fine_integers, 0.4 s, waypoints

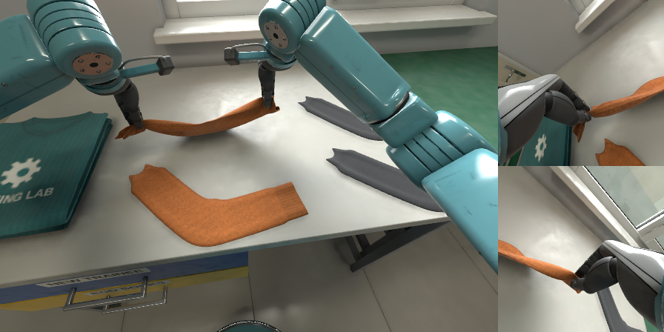R 649 -41 904, -1 -1 -100, 100 3 -1, 0, tips 14 34 125, 17 49 125, 4 49 125. L 570 242 904, -2 3 -100, -85 -52 0, 0, tips 14 -36 125, 20 -50 125, 3 -48 125. Base. Head 0 52. Camera 217 0 1193, 62 0 -79, 0 -100 0
64882,-4089,90354,21889,22447,-216,37,1401,3363,12524,1716,4891,12478,371,4909,12517,57031,24236,90391,-27233,15199,488,0,1392,-3568,12536,1953,-4985,12537,302,-4810,12523,0,0,0,20,9070

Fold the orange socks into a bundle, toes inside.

57205,-6601,96170,19621,25049,-1504,0,1745,5517,11824,1922,3552,12001,430,4417,12269,52364,22655,96014,-23285,21467,1828,0,1746,-5760,11775,1947,-3602,11958,423,-4212,12196,-3,-24,0,25,9070
